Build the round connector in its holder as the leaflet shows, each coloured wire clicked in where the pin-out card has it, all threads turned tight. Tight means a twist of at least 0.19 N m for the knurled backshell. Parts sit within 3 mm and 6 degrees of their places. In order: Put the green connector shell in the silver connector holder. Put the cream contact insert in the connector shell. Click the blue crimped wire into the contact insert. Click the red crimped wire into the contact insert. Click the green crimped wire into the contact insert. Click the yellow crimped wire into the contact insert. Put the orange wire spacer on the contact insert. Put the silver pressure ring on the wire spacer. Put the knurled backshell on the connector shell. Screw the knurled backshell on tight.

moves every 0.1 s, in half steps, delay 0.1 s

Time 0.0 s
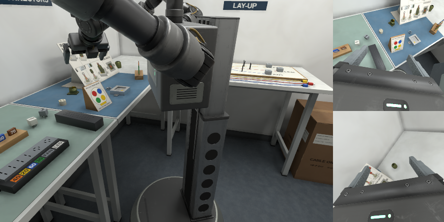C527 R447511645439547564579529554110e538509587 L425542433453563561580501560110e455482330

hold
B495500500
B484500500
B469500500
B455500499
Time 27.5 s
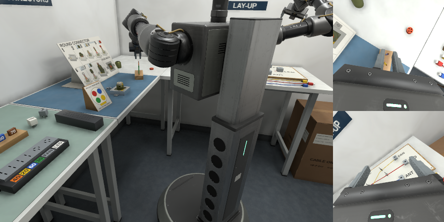C527 R702511609531547583583529452110e690509501 L447580621494581558599500511021e460515518

hold
L500516500
L502532499
L502548499
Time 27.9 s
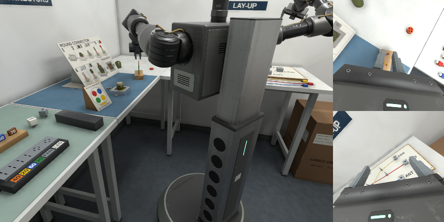C527 R703511609531547583583529452110e690509501 L447583621494581558599500511021e460517518

L502554499
L501552497
L501542497e494534501
L502522499
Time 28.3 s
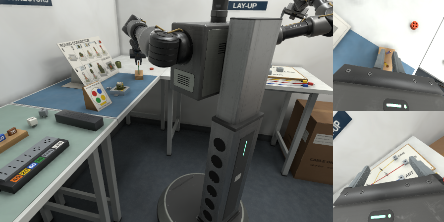C527 R703511609531547583583529452110e690509501 L447592621494581558599500511021e459523519

L502510499
hold
L499500498500500500479
hold
hold
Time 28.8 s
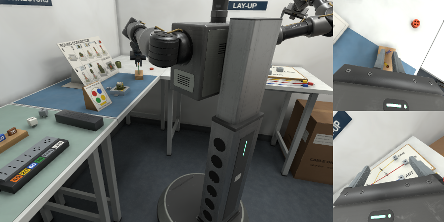C527 R703511609531547583583529452110e690509501 L447594621494581558599500511017e459525519

L500500500
hold
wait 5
L502500499
hold
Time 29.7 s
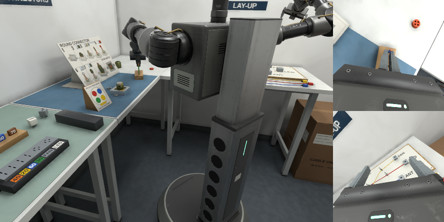C527 R703511609531547583583529452110e690509501 L447594621493581558599500512005e459524519

hold
hold
L499482498
L499462498
L491440496500498500500
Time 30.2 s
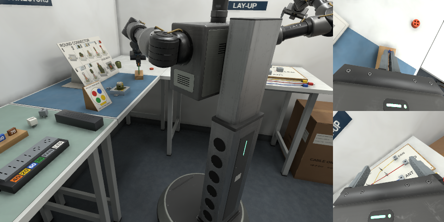C527 R702511609531547583583529452110e690509501 L447592621494581558599500511005e458522518

L475436489499494498500
L436452472496482498500
L399480449494470497500
L398492415492462498500e423476450
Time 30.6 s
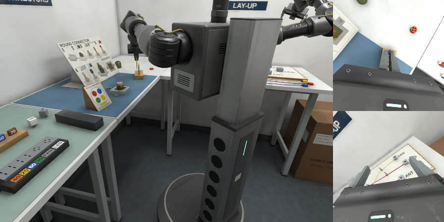C527 R703511609531547583583529452110e690509501 L439581617490582556598499520005e454516515

L423492385494460497500e396460424
L455486366495462499500
L477484356496462498500
L494484353497462499500
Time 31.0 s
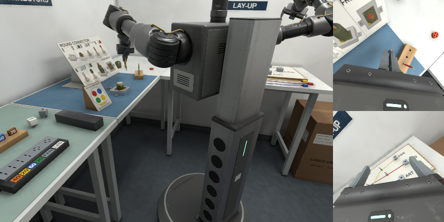C527 R702511609531547583583529452110e690509501 L425580594477585548589499546005e433507498

L502488356498462501500e446460422
L512490357499462503500e468454436
L519488357499462503500e482448445
L524486357501462502500e505430456
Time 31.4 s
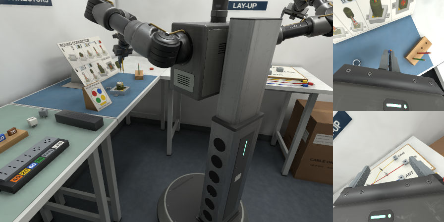C527 R702511609531547583583529452110e690510501 L425577565464584541574499567005e425498484

L523488360501462502500e523414464
L523492364499464503500e535414473
L521496380499468503500e542424485
L512512421499478503500e532458503
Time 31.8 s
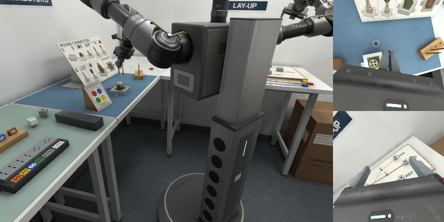C527 R703511609531547583583529452110e690509501 L430574537453583532555499583005e430482477

L506526462498488501500e515492514
L502528487
L501516497499498498500
hold
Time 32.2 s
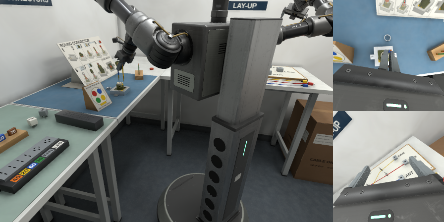C527 R702511609531547583583529452110e690509501 L431578530451582528548499587005e432482479

L501500497
hold
hold
hold
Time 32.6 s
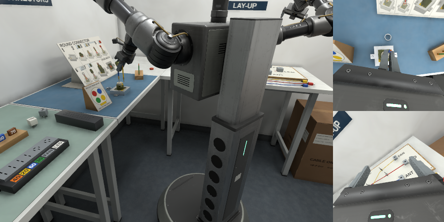C527 R703511609531547583583529452110e690509501 L431578529451583528548499588005e432482479

hold
hold
L500500500
L500504500
L498508501501500502500
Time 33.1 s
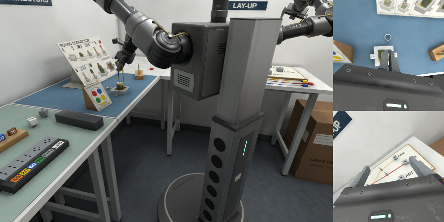C527 R703511609531547583583529452110e690509501 L431579529451583528548499588005e431482479

L498510501
L500510500
L500512500
L500512500
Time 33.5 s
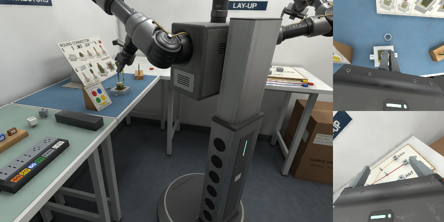C527 R703511609531547583583529452110e690509501 L431581530450582528548499588005e431484481

L500512500
L500512500
L500512500
L500512500
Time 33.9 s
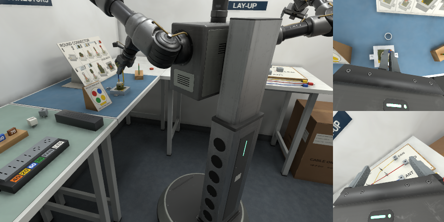C527 R703511609531547583583529452110e690509501 L431584530450582528548499588005e431486482

L502510499
L500512500
L500512500
L500512500
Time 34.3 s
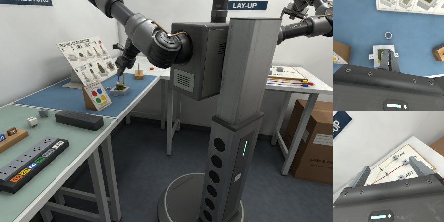C527 R703511609531547583583529452110e690509501 L431586530450582528548499588005e431488483

L500510500
L499512498
L499512498
L501514497
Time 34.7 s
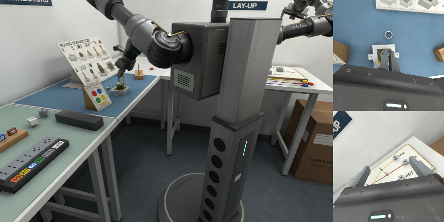C527 R703511609531547583583529452110e690509501 L431587530450582529548499588005e430489484

hold
hold
L499512498498500497510
L499506498498500497508
L501500497
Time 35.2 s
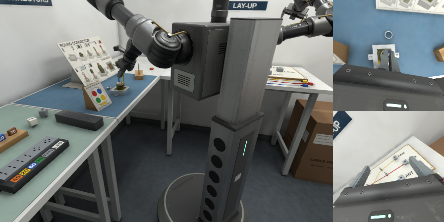C527 R703511609531547583583529452110e690510501 L431588530450582529548499588009e430490485

L507480496
L516462495
L521444513497506499500e518454483
L518436540496516498500e516456479
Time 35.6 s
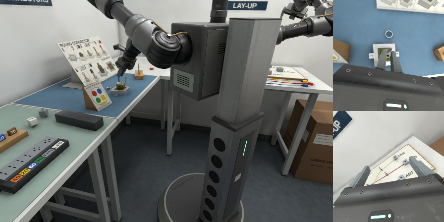C527 R702511609531547583583529452110e690509501 L433583529451582528548499587013e432484483

L519446581493530495500e509474488
L523460616492542493503e506498506
L527476635492550493500e509516527
L528486641494552494503e513524539
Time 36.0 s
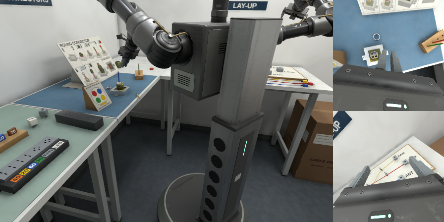C527 R703511609531547583583529452110e690509501 L438573547461585534567501574016e435482483

L529494643497552495500
L530500640498550497500
L530506640501550497500
L529514638502552499500
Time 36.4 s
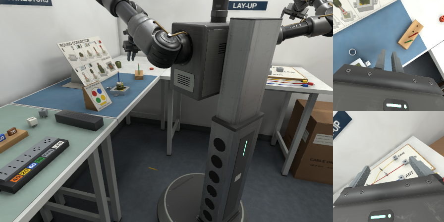C527 R703511609531547583583529452110e690509501 L444572575477588542589501546018e440489495

L525520628504548500500
L524522613504542500503
L516528576504528500500
L510532541504516500500
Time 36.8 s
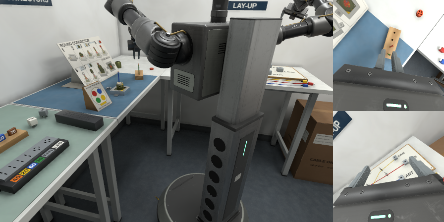C527 R703511609531547583583529452110e690509501 L449575600492587548599500516021e448500507

L501526513
hold
hold
hold
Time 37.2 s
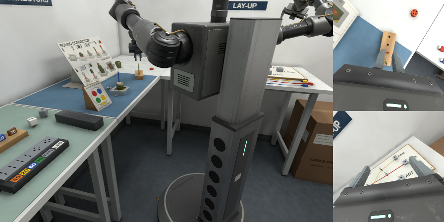C527 R702511609531547583583529452110e690509501 L449580603494587550599500512021e448503508

L502500499
hold
hold
hold
L500514500
